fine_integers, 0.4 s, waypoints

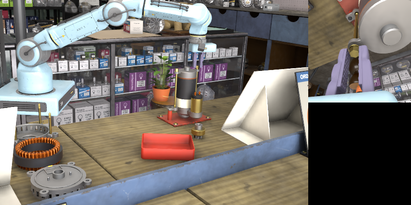R 747 -63 227, 0 -1 -100, -95 -32 1, 16. Base. Camera 615 -1601 527, -2 96 -29, 100 3 3
74690,-6295,22743,25424,-18335,-11,1556,0,0,0

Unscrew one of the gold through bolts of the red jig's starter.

74241,-5954,22844,21027,-23265,-19,2403,-8,16,-5
